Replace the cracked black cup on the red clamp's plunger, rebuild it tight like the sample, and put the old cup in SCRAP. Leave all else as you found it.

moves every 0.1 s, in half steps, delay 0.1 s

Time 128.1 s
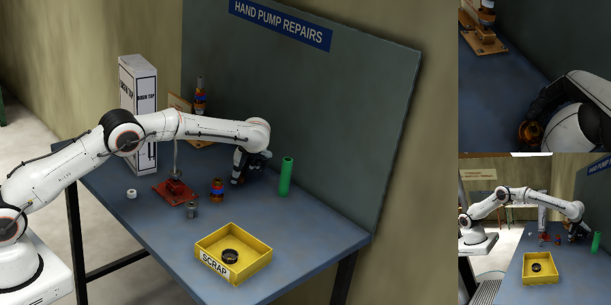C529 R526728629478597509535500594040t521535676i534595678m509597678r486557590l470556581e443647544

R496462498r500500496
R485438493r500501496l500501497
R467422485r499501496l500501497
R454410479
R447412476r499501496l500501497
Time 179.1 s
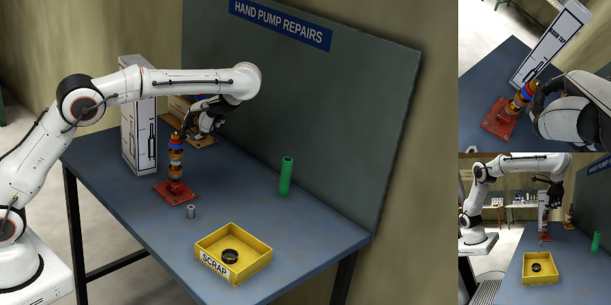C529 R496680589501600501440500580000t546611634i532654673m507557591r486554584l469553578e423618527

R462502502i508501499
R465498515i506504499
R472500527i503505498
R481500533i501507498
R495500535i500508497
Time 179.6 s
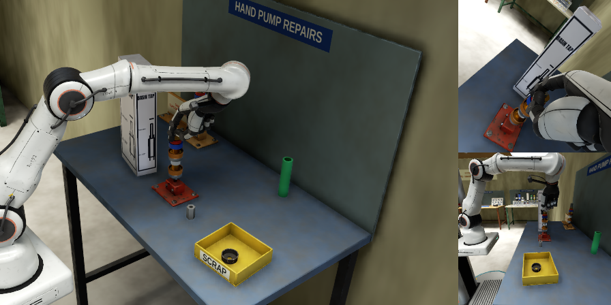C529 R488680591501600500438501578000t546611634i546648674m507557591r486554584l469553578e418614526

R511498534i496509497
R524498524i495505499
R530498511i496501500
R530498496i495498501
R528498486i495496502
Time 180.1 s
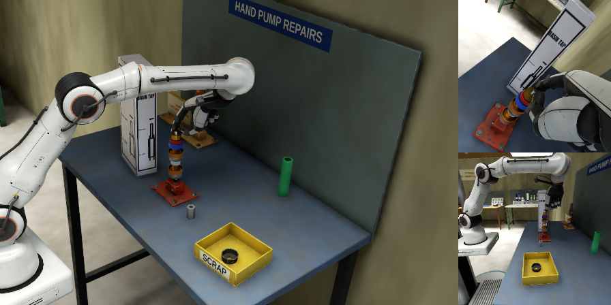C529 R492680597501600499438501578000t546611634i544663669m507557591r486554584l469553578e423619531

R517498486
Ri499494503
Ri501493503
hold
Ri502494502
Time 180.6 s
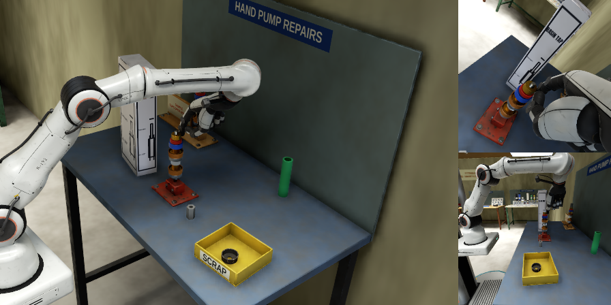C529 R496680595501600500438501579000t546611634i538658672m507557591r486554584l469553578e425621531

hold
Ri503495501
R501500487
R503500473
R498500466i503498500
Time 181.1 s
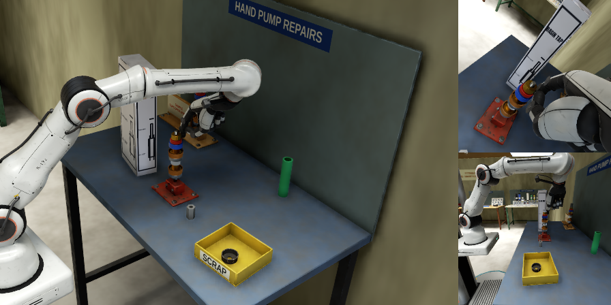C529 R496680594501600500439501579000t546611634i539654673m507557591r486554584l469553578e425621530

R487498466i505499500
R474498475i506500500
R467498485i504501500
R466498498i502502499
R467500509i502505499
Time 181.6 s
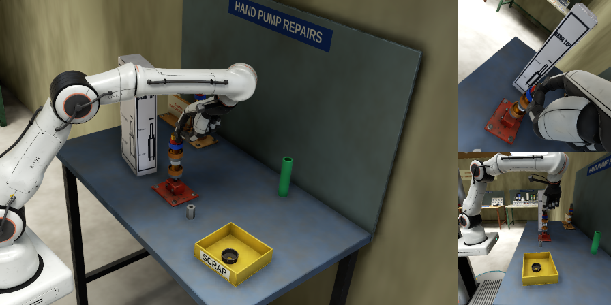C529 R492680587501600500439500579000t546611634i543649674m507557591r486554584l469553578e421616526

R473500521i500506498
R481498527i499507498
R492498532i499509497
R505498533i498508497
R519498526i497504499
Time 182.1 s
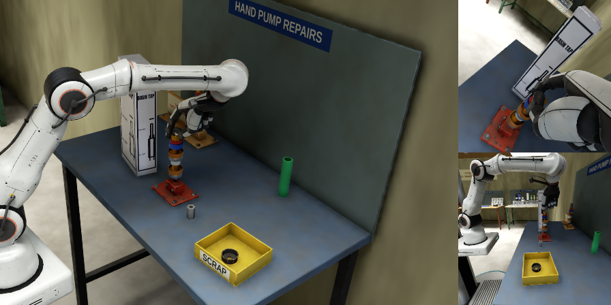C529 R487680594501600500437501578000t546611634i545658671m507557591r486554584l469553578e418615528

R526498514i496501500
R530500502i495499501
R530500492i496497501
R524498480i497496502
R520498472i499494503
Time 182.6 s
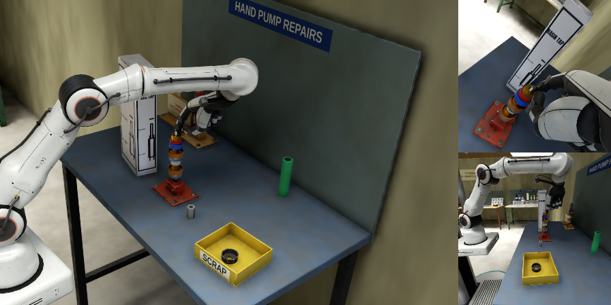C529 R495680596500600500438501578000t546611634i540663669m507557591r486554584l469553578e424620531

R517498473i500493503
R519498478
R512480488500494500500i502494502
R503454497500490500500i502497501
R489442506500488500500i502499500
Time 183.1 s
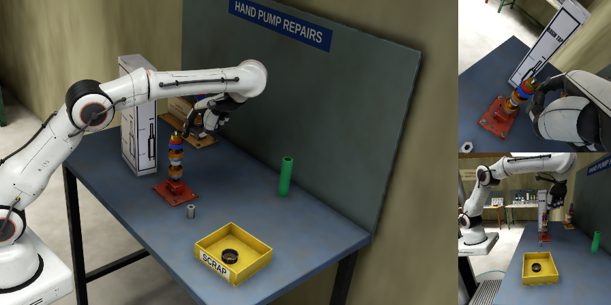C529 R499677591501600500437500577000t546611634i539656673m507557591r486554584l469553578e428622530

R475448513500486500500
R453464527498486499500
R432484537497486501500i500501500
R419496547499486502500
R419498547500488500500
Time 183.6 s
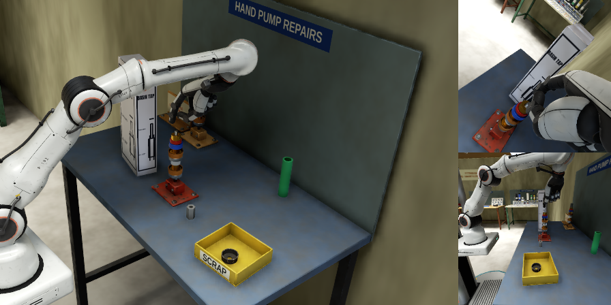C529 R488668598501600500427501569000t546611634i541656672m507557591r486554584l469553578e425622533

R430498538500488500500
R445498530502488501500
R468498516501492503500
R487498505
hold
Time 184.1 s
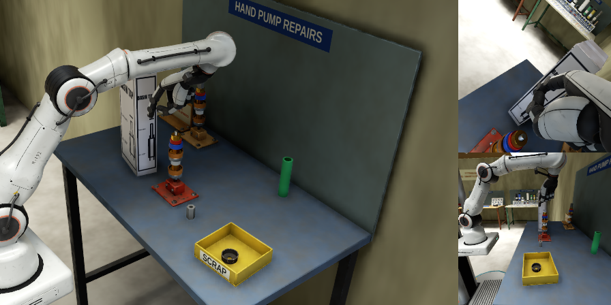C529 R474668607501600500421501561000t546611634i541656672m507557591r486554584l469553578e417616535

hold
hold
R499498497t500494507i499499500m500499503
Rt497470528i497497502m500497524r500500501l500501500
Rt488424545i495494504m500526568r500501504l501501502
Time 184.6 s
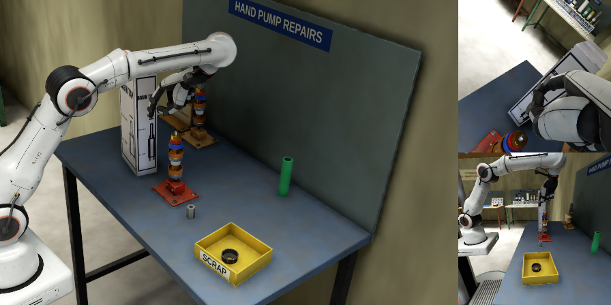C529 R474668607501600500421500561000t546608638i540655673m507556593r486554584l469553578e417617535

Rt482389534i494492504m501568580r500501505l501501504
Rt482414516i496495503m502584560r500503508
Rt485445497m502561521r500502506l501500502
Rt491477495m501533501l501501502
Rm500516498r500501502
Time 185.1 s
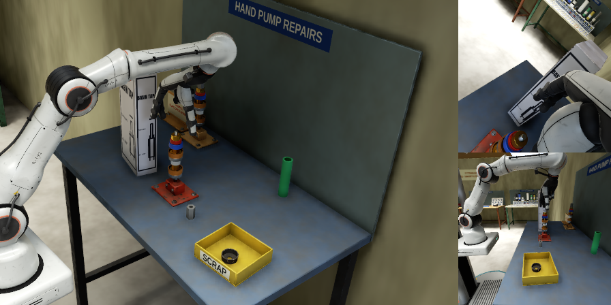C529 R474668607500600500421500561129t524493678i534649677m509637679r486556592l470554582e417617535

hold
Rt500502500i500496501m500498500l500501502
R499502497t500508501i500490501m500490500
R499508497t500513501i500486501m500487500
R499516497t500514501i500488500m500488500
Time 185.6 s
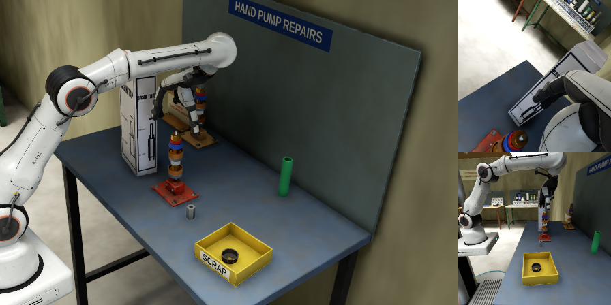C529 R474669607500600500421500561129t522491676i534641678m509641678r486557594l470555584e417617535

R499520497t500512500i500489500m500488500
R499522497t500512500i500489500m500488500
R501524498t500512500i500489500m500488500
R499522497t500512500i500489500m500488500
R499520497t500511500i500489500m500488500
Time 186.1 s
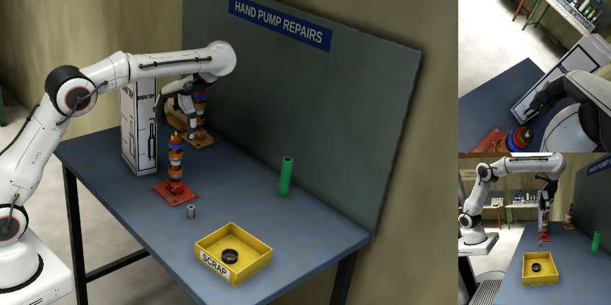C529 R474675607500600500421500561090t522511677i534622678m509622678r486557594l470555585e416616535

R499514497t500510500i500488500m500488500
R501512498t500510500i500488500m500488500
R499508497t500509500i500488500m500488500
Rt500509500i500494500m500495500
Rt500509500i500494500m500495500
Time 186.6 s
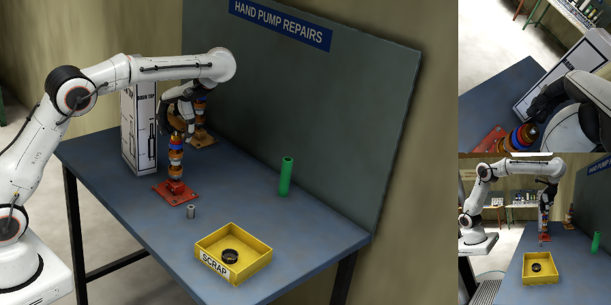C529 R474679606500600500421500561056t522526677i534604678m509603678r486557594l470555585e416616535

Rt500500499i500498500m500499500
Rt500499500
Rt500503500i500497500m500497500
Rt500504500i500494500m500495500
Rt500505500
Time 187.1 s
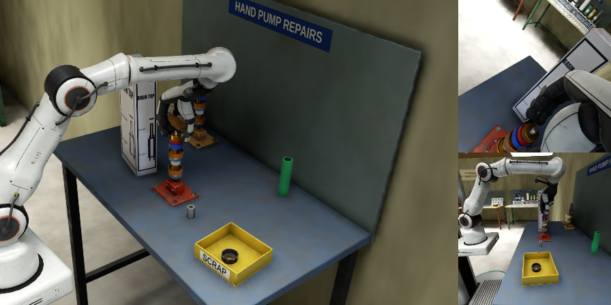C529 R474679606500600500421500561047t522531677i534599678m509600678r486557594l470555585e416616535

Rt500505500i500494500m500495500
Ri500494500m500495500
Rt499504500i500494500m500495500
Rt499504500i500494500m500495500
Rt500504500i500494500m500495500
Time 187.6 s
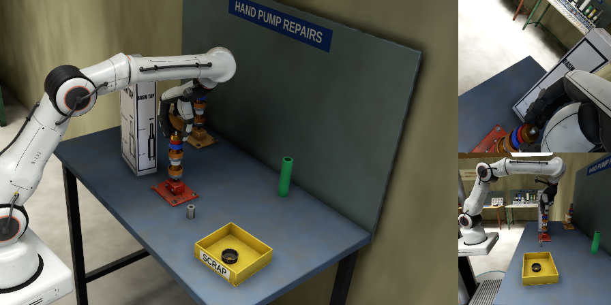C529 R474679606500600500421500561032t521538677i534590678m509592678r486557594l470555585e416616535

Rt500505500i500494500m500495500
Rt500505500i500499499m500499500
Rt500505500m500501500
Rt501508498i499493498m500496498l500500499
Rt502519494i498486497m500489496r500500496l501501497
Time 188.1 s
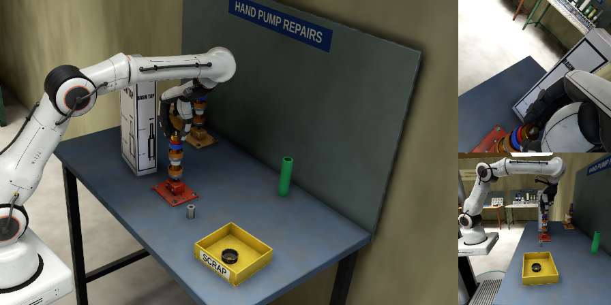C529 R474679606500600500421500561024t521543677i534587678m509589678r486557594l470555585e416616535

Rt503530489i496480494m499482493l501501496
Rt503532488i496481493r500500496l501501496
Rt502524492i497485495m499489496r500500496l501501496
Rt502526491i497484494m500488495r499500496
Rt503529489i497482493m500487494r499500496l500501497
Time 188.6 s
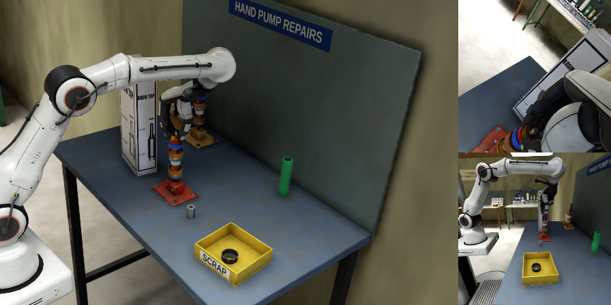C529 R474679606500600500421500561019t522545676i534584678m508586677r486557588l470557579e416616535

Rt503532488i496481493m500486493r500501496l500501497
Rr500501496l500501497
R501498498501524498500m499486494r500501496l500501497
R499498497501556498500l500501497
R499498497501578498500r500502498
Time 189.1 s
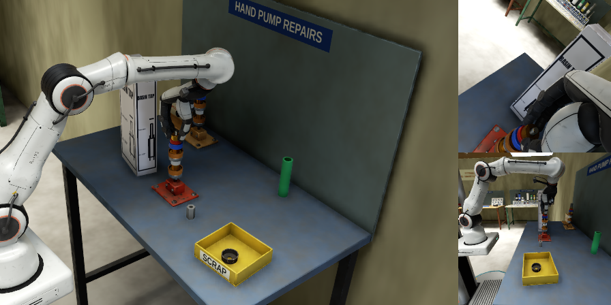C529 R474679606500600500430500571019t521545676i534584678m509586677r486558582l469558574e415615533

R501498498501586498500
R501498498502588496500
R501498498502582496500t508532489i497484494m499484494r499502498
R501498498502576496500
R502498496500572496500
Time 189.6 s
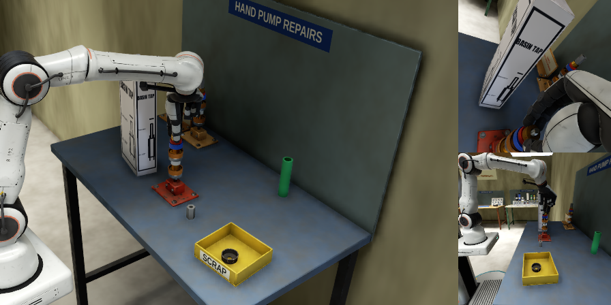C529 R474679607499600500498500600018t517545676i534582678m509587677r486560580l469559572e395604521

R502498496500564496500t510532488m498484493
R502498496500556496500
R502498495499556497500t512532488
R502498495499550497500
R502498496499530497500t515531489m500482493
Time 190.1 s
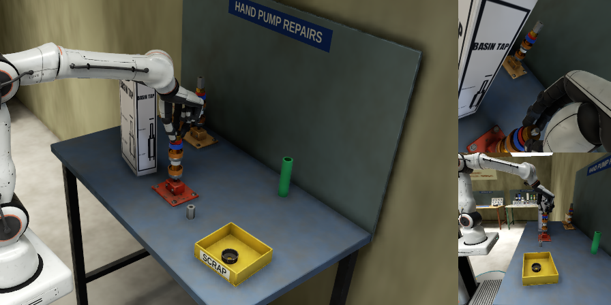C529 R473678607500600501551500586016t514546675i534581678m508588677r486561579l469559572e381601513

hold
Rt518531489
hold
hold
Rt518531488
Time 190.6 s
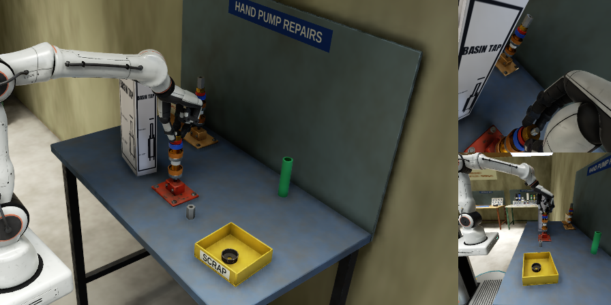C529 R474678607501600501558499582016t515546675i535580677m509588677r486561579l469559572e379601512

Rt515525492i497488496m499486495
Rt506510497i499495498m500494498
Rt499500500i499500500m500501500
R502498496t499499500i499501500m500501500
Rt500498500i499502500m500502500
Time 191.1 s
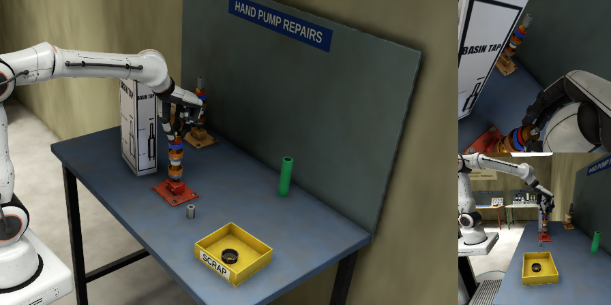C529 R474678607501600500558499582019t515545675i535582678m509589678r486561579l469559572e379601512

Rt500498500i500502500m500502500
Rt501495500i500506500m500505500r500499501l500499501
Rt504490500i499516499m500511500r500498506l501498505
Rt505491501i499519499m500509500r500498505l500498504
Rt505494501i499513500m500504500r500498509l501498508
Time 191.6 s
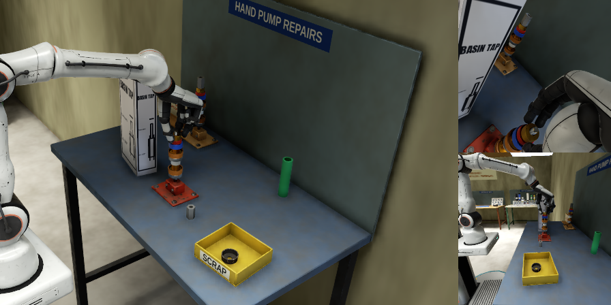C529 R474678607501600500558499581037t517537676i535593678m509598678r486559583l469557575e379601512

Ri499503501r500500506l500499505
Rr500500505l501500504
R499496497i500497500r500500503l501500502
R499474497500502500500r500500503l501500502
R499450497r500500502l500500502
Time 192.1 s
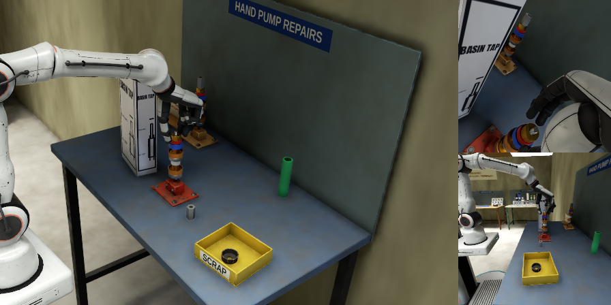C529 R474678607501600500558500581045t521533677i534600678m509599678r486558591l469556582e379601512

R499438497500502500500r500499502l500500502
R503444493500502500500t501500500
R516470470500502500500l501499501
R530502439500502500500
R535528424
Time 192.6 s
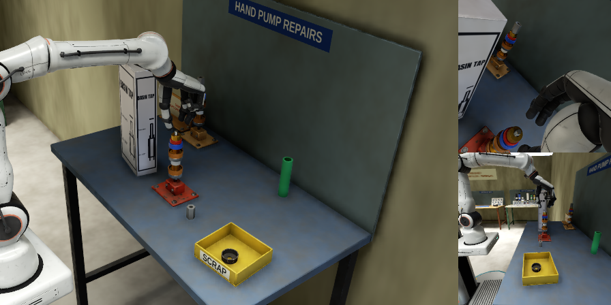C529 R476666602501600500560499580045t521533677i534600678m509599678r486557594l469556584e377601510

R535542424500502500500
R531558433499504502500
R527570440
R521580453498502499500
R517586462498504499500
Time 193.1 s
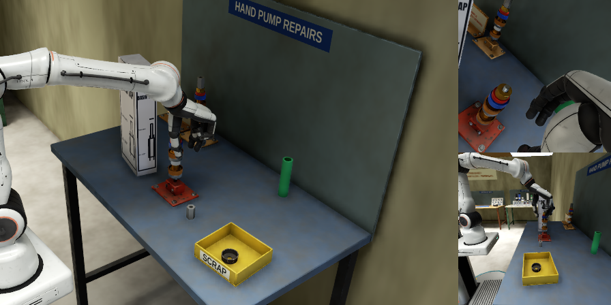C529 R485681584500600501562500579045t521533677i534600678m509599678r486557594l470555584e377600509

R513590471
R509592475
R507594479499502497500
R507590479499504497500
R506576483
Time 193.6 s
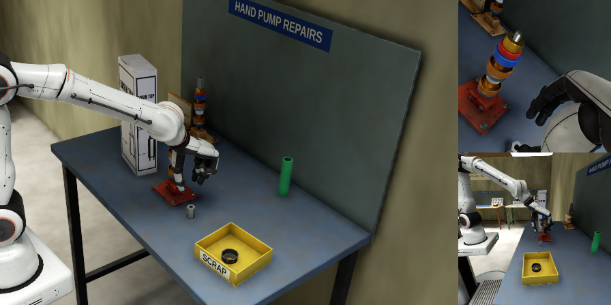C529 R488706577500600500564500577045t521533677i534600678m509599678r486557594l470555585e382601511

R504554486501502498500
R501530492501502498500
hold
R500498500
hold
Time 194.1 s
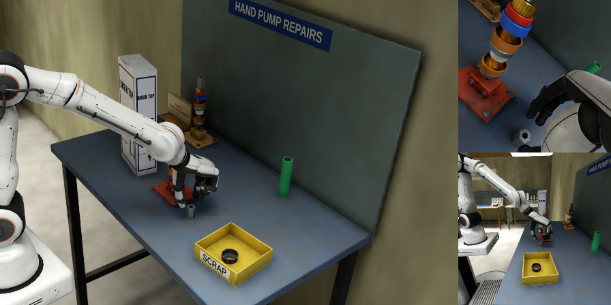C529 R489716575501600500565500576045t521533677i534600678m509599678r486557594l470555585e387602513

hold
hold
R498518499
R499536497
R499546497
R499540497
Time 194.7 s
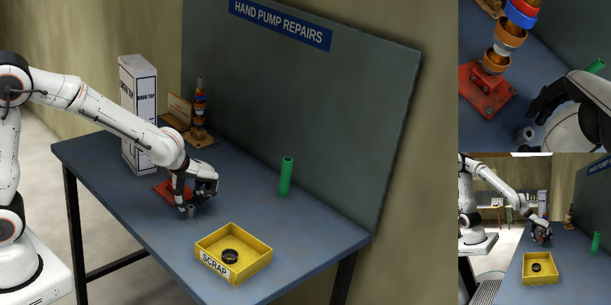C529 R489721575501600500565500576045t521533677i534600678m509599678r486557594l470555585e389602514

R498524499
hold
hold
hold
Rt500505500i500495500m500496500
hold
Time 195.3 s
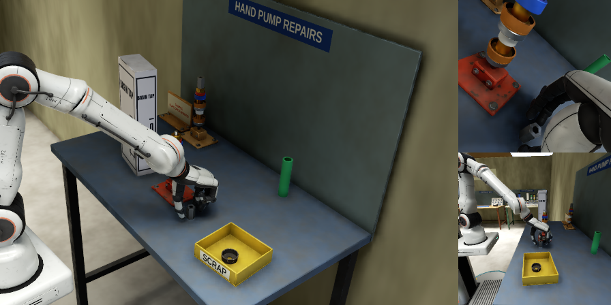C529 R489726575501600500565500576045t521533677i534600678m509599678r486557594l470555585e392603515

Rt500505500m500496500
Rt500504500i500495500m500496500
Rt500504500m500496500
Rt500504500i500495500m500496500
Rt500504500i500495500m500496500
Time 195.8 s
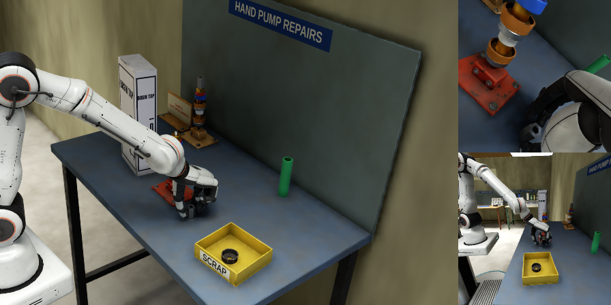C529 R489726575501600500565500576031t522540677i534592678m509593678r486557594l470555585e392603515

Rt500504500i500495500m500496500
Rt500504500i500495500m500496500
Rt500504500i500495500m500496500
Rt499504500i500495500m500496500
Rt499499500i500495500m500500501
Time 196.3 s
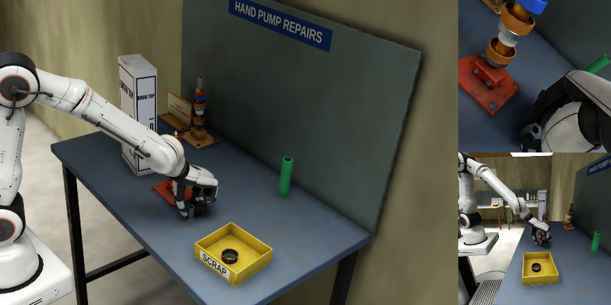C529 R489726575501600500565500576019t522545677i534585678m509587678r486557594l470555585e392603515

Rt500506498i499498499m500498499r500500499l500500499
Rt501513496i498496498m500495497r500500496l501501497
Rt502520494i498494497m499493496l501501496
Rt502517495r500500496l501501496
R499496497i499492497m499492497r500500496l501501496
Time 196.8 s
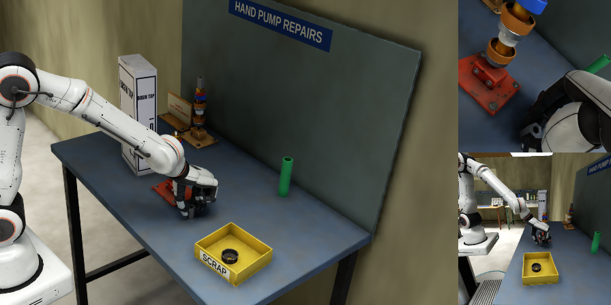C529 R489726575501600500565500576016t521547676i533583678m509586677r486557591l470556582e392603515

R498492499r500500496
R500480500500492500500r500501496l500501497
R500464500500478500500r500501496l500501497
R498444504500470500500
R493424510500466500500r500501496l500501497
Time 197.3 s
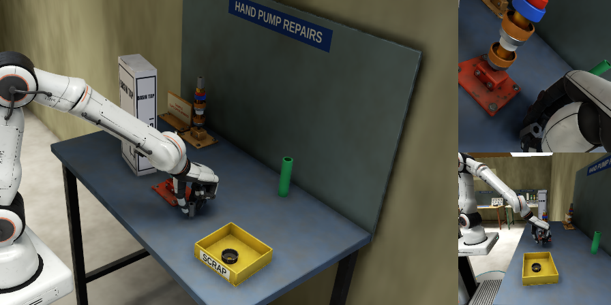C529 R489722575501600500559500581015t522548676i534582677m508586677r486558585l470558576e391602514

R490410517499464502500
R488408521501466503500
R489410524501466503500r499502498l500501498
R489410524499466502500
R489410524499464502500
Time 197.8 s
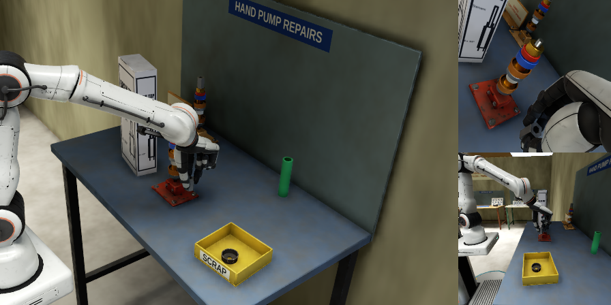C529 R487700579502600500531500595015t522548676i534582677m508586677r486559581l469559573e389602513

R487410523501464503500
R487408523501466503500
R488410525501466503500
R484416535501466503500
R479426547499466502500
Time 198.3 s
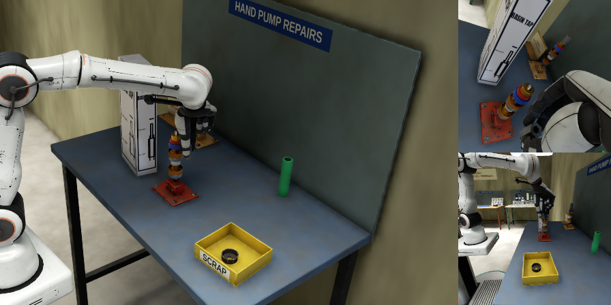C529 R484676586502600500499500600015t522548676i534582677m508586677r486560580l469560572e393603515

R470444561499466502500
R465470572499464502500
R466494570501464503500
R473508556501466503500
R483510532502474501500
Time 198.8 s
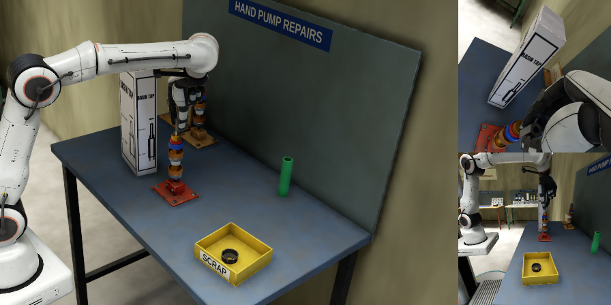C529 R476665602502600499466501594015t522548676i534582677m508586677r486560580l469560572e401606523

R492504514502488501500
hold
hold
hold
R498506495
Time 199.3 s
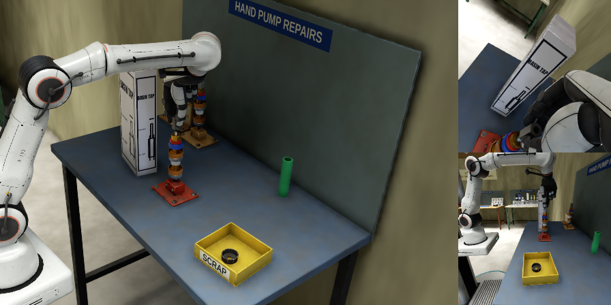C529 R474666607501600500456501590015t522548676i534582677m508586677r486560580l469560572e405608526

R499512493
R498512495
R497510497
hold
R499502497
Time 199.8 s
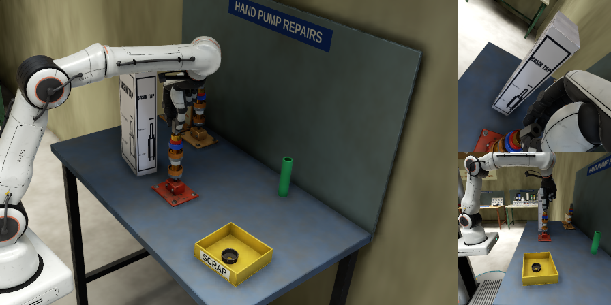C529 R474669606501600500456500590015t522548676i534582677m508585677r486560580l469560572e404608526

hold
hold
R498502499500536500500
R498502499500570500500t501516495m500493498r500501499
R497502497500580500500
R499502497501574498500
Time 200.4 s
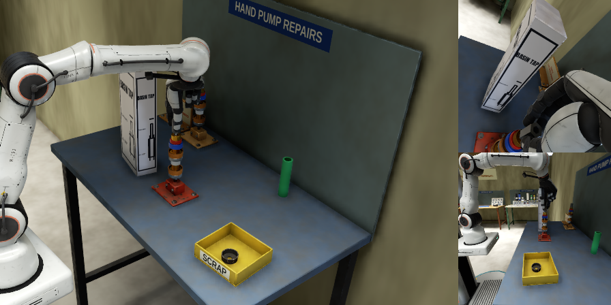C529 R474669606500600500487500599015t521548676i534582677m508586677r486560579l469560572e397605522

R498502499501572498500
R498502499501566498500
R498502499501560498500
R498502499499556497500
R498502499499556497500
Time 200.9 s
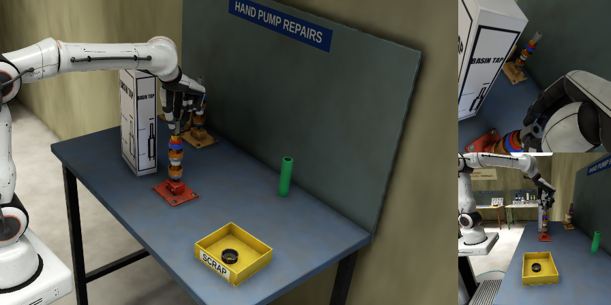C529 R474669607499600500547500588015t521548676i534582677m508586678r486561579l469560572e382601513

R498502499499554497500
R498502499499554497500
R498502499498554499500
R498500499498548499500
R499496497498530499500
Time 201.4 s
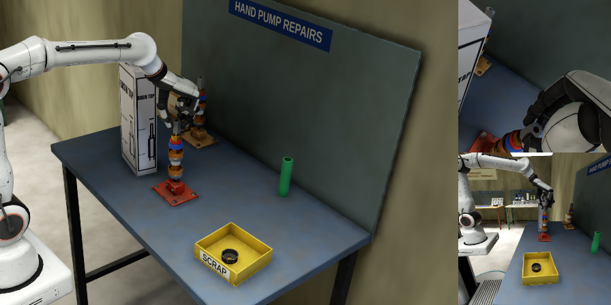C529 R474669607500600501584500555015t521548676i534582677m508586678r486561579l469560572e376600510

R499492497
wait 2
Rt501511497i499494498m500495498
Rt500503499i500498499m500498499
Rt500499500i500501500m500501500
Rt500499500i500501500m500501500
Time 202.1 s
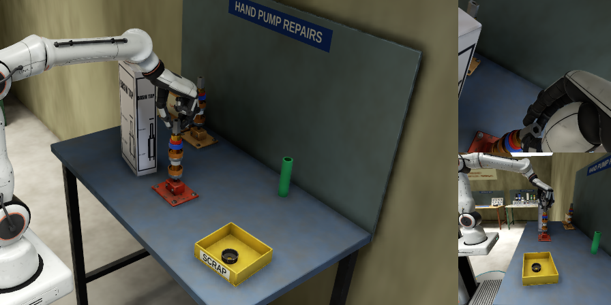C529 R474669607500600500588500547016t522547676i534583678m509587678r486561579l469560572e377601511

Rt500498500i500502500m500502500
Rt500498500i500502500m500502500
Rt500494500i500508500m500506500r500499502l500499502
Rt500492500i499510500m500507500r500499505l501498505
Rr500498505l502496506
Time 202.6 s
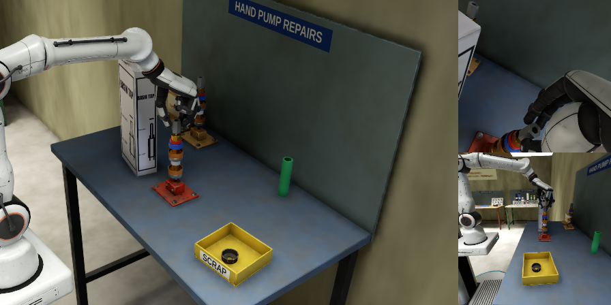C529 R474668607500600500588500547027t521542676i534589678m509592678r486560580l469559573e377600511

Rr500498509l501498507
Rr500499506
Rr500500505l500500504
R501494498500496500500r500500503
R501476498501484498500r500500503l500500502
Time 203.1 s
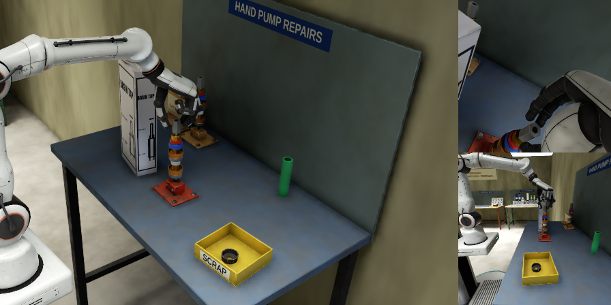C529 R474668607500600500588500548037t521537676i533595678m509596678r486558590l469556581e377601511

R501458498501472498500l501500502
R500446496502468501500r500499502l501500502
R500448491501466503500
R501464470499466502500
R499484449500466500500
